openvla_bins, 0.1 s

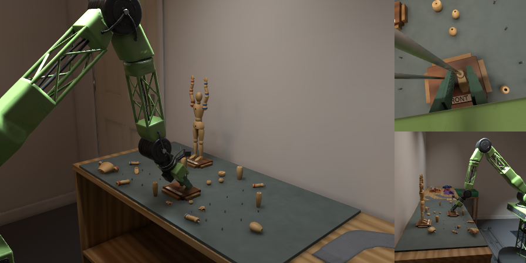R -37 212 1458, 45 65 61, 67 21 -71, 27. Base. Camera 1487, 1 -96 -28

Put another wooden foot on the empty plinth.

120 125 124 128 127 129 65 128 128 128
